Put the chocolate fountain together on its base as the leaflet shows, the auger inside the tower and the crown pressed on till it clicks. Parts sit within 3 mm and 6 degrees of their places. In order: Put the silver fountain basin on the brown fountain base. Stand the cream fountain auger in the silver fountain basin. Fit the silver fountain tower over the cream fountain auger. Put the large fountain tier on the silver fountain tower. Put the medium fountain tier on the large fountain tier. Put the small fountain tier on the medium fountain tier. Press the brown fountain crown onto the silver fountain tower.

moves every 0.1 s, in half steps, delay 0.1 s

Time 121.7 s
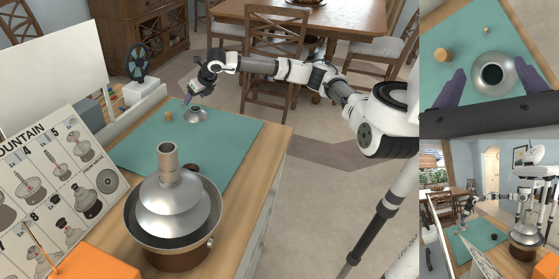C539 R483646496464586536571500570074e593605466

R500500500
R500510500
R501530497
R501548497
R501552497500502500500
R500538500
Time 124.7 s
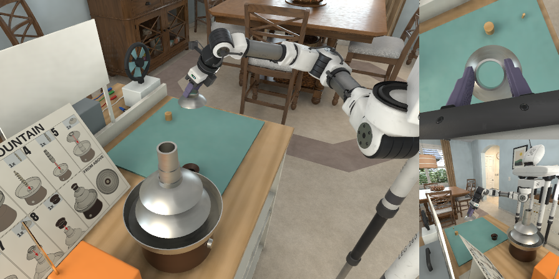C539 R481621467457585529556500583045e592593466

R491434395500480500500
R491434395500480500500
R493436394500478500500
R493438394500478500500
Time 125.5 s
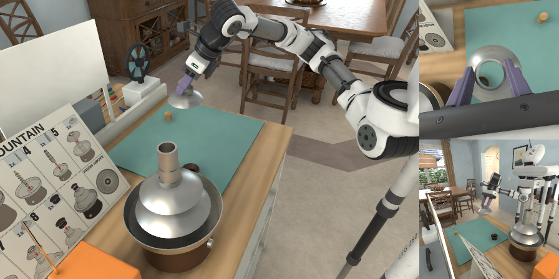C539 R478595424450585515530500596045e577577461

R494446390499478498500e440466468
R493448388500478500500
R493450386500478500500
R495452386500478500500
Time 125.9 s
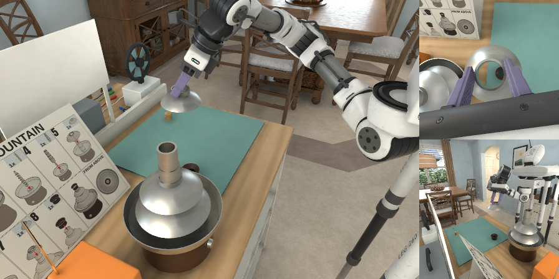C539 R477584401449586507515500599045e565570454

R494454384500476500500
R494460384499476503500
R493466382498476501500e441474444
R493476382498476501500e439480440
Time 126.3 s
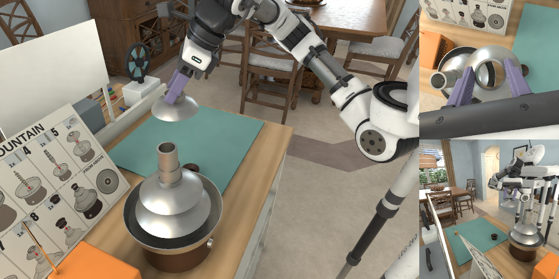C539 R476574378449586499498500600045e554561444

R494490384500478500500e431498441
R494516409501482502500e436524456
R496542438500488500500e454536478
R497554473498494501500e478536499
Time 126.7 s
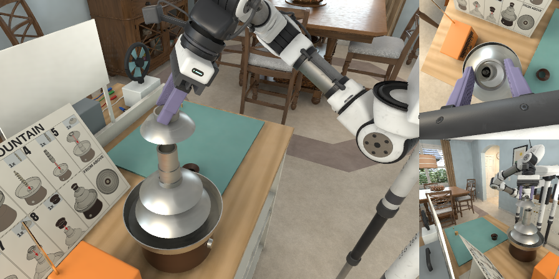C539 R474572355449586491483500599045e541560433

R499550492
R502530499
hold
hold
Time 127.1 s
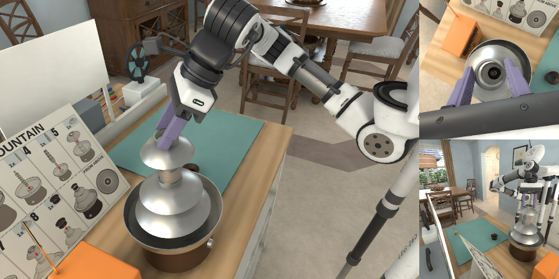C539 R474582351449585489481501598045e538566433

R500500500
hold
R498506501
R498510501
R498512501
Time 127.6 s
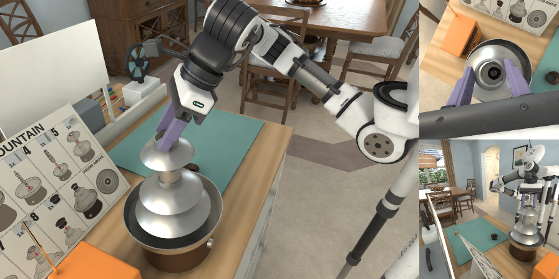C539 R474583351449586489481501598045e538566433

R500510500
R500510500
R500508500
R500506500
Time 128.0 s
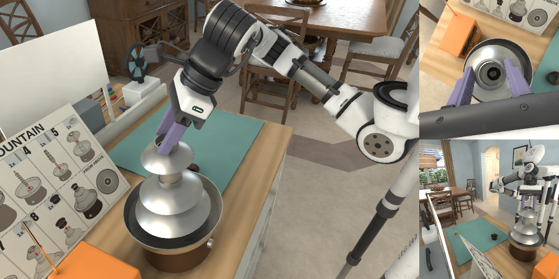C539 R474585351449586489481501598045e538567434

R500504500
R500504500
R500504500
R500506500
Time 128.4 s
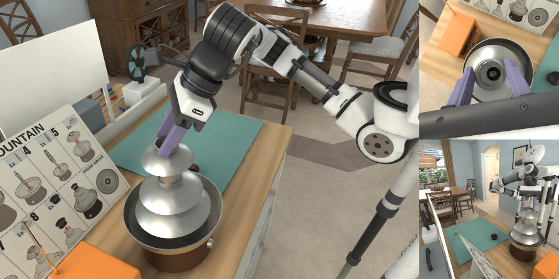C539 R474586351449586489481501598045e538568434

R501508502
R501512502
R500512500
R500512500
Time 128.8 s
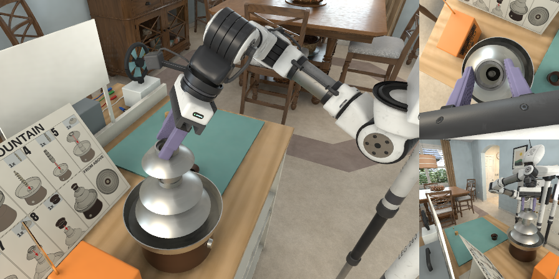C539 R474588351449585489481501598045e538569435

R500512500
R500512500
R500512500
R500512500
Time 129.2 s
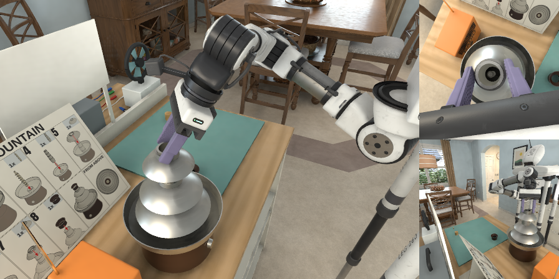C539 R474590351449586489481501598045e538570435

R500512500
R500512500
R500512500
R500512500
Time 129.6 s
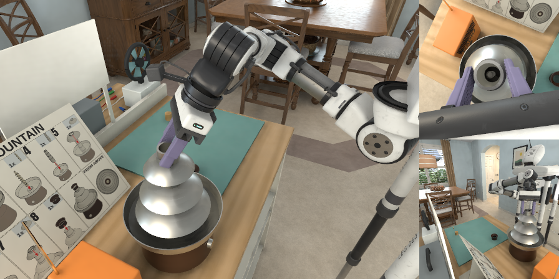C539 R474593351449586489481501598045e538571436

R500512500
R500512500
R500510500
R500510500
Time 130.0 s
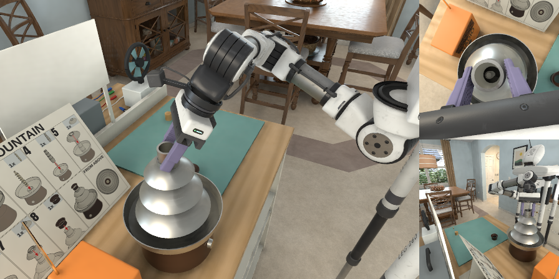C539 R474595351449586489481501598045e538572436

hold
hold
R500500500
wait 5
R500500500500500500529
hold
hold
hold
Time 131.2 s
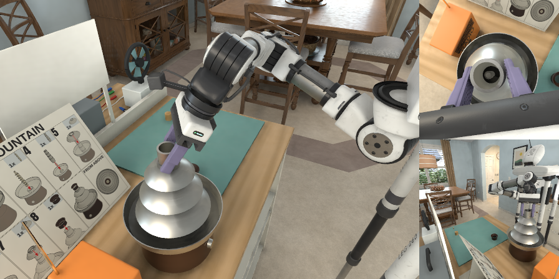C539 R474596351449586489481501598045e538573436

hold
hold
hold
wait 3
R513478502
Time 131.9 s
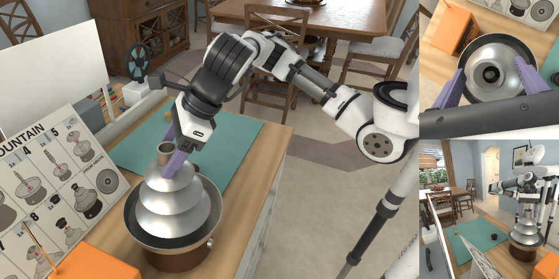C539 R474596351449586489481501598074e538573436

R527456505
R539440508
R543440515502502499500
R546462535501506497500
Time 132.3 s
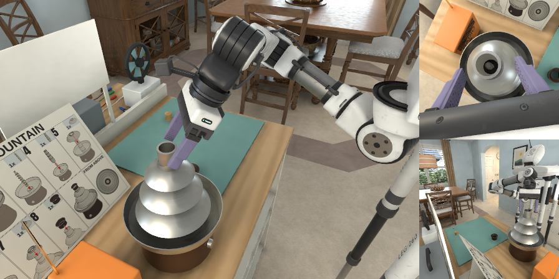C539 R479589352449585489481501598074e540569437

R548488560501512497500
R543520582499518498500
R534542592499522498512e558538558
R520560595501524496500
